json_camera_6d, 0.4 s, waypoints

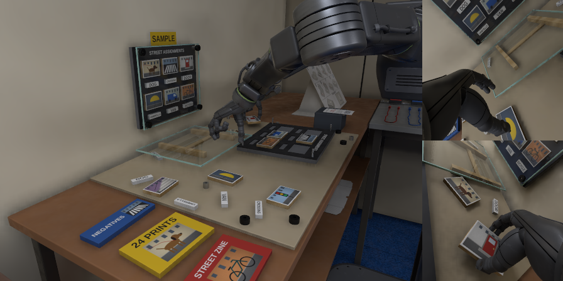R 179 -100 1358, 2 95 32, -99 7 -14, 51, tips 13 7 104, 20 71 105, 5 71 105, -8 34 50, -18 34 45. L 48 -9 867, 3 95 32, 88 13 -47, 63, tips 12 -2 105, 20 -77 106, 5 -77 105, -8 -34 55, -18 -33 50. Base. Camera 394, -2 -95 -32
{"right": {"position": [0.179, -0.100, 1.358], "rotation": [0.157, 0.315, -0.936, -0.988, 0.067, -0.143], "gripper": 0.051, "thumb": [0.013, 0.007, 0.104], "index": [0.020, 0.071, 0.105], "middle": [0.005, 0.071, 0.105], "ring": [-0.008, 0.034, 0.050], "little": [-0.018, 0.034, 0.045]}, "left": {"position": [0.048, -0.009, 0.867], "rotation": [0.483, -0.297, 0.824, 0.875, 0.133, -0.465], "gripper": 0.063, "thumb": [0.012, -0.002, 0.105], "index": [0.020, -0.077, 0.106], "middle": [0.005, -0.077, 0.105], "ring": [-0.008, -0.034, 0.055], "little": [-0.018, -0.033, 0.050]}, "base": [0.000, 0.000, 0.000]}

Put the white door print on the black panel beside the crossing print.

{"right": {"position": [0.207, -0.089, 1.271], "rotation": [0.694, 0.220, -0.686, -0.720, 0.239, -0.652], "gripper": 0.037, "thumb": [0.013, 0.019, 0.103], "index": [0.020, 0.063, 0.105], "middle": [0.005, 0.064, 0.104], "ring": [-0.008, 0.034, 0.048], "little": [-0.018, 0.034, 0.043]}, "left": {"position": [0.048, -0.009, 0.867], "rotation": [0.483, -0.296, 0.824, 0.875, 0.133, -0.465], "gripper": 0.063, "thumb": [0.012, -0.002, 0.105], "index": [0.020, -0.078, 0.106], "middle": [0.005, -0.077, 0.105], "ring": [-0.008, -0.034, 0.055], "little": [-0.018, -0.033, 0.049]}, "base": [0.000, 0.000, 0.000]}
